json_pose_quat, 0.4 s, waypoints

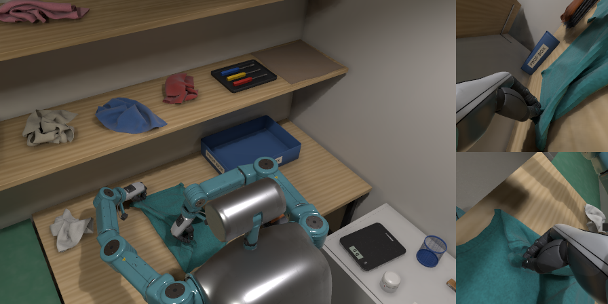R 433 36 38, 0 -34 -94, 17 93 -34, 0, tips 16 38 125, 22 51 126, 4 48 126. L 722 98 33, 27 -34 -90, -23 89 -40, 0, tips 14 -40 125, 21 -49 125, 6 -50 125. Base. Camera -444 472 1311, 63 -43 -65, -53 -84 4
{"right": {"position": [0.433, 0.036, 0.038], "rotation": [0.013, 0.086, 0.981, -0.172], "gripper": 0.000, "thumb": [0.016, 0.038, 0.125], "index": [0.022, 0.051, 0.126], "middle": [0.004, 0.048, 0.126]}, "left": {"position": [0.722, 0.098, 0.033], "rotation": [0.111, -0.142, 0.965, -0.191], "gripper": 0.000, "thumb": [0.014, -0.040, 0.125], "index": [0.021, -0.049, 0.125], "middle": [0.006, -0.050, 0.125]}, "base": [0.000, 0.000, 0.000]}

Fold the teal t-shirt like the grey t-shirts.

{"right": {"position": [0.433, 0.035, 0.034], "rotation": [0.013, 0.086, 0.981, -0.174], "thumb": [0.020, 0.076, 0.105], "index": [0.018, 0.027, 0.113], "middle": [0.005, 0.035, 0.118]}, "left": {"position": [0.722, 0.098, 0.032], "rotation": [0.112, -0.142, 0.965, -0.191], "thumb": [0.019, -0.075, 0.107], "index": [0.019, -0.028, 0.113], "middle": [0.005, -0.039, 0.119]}}
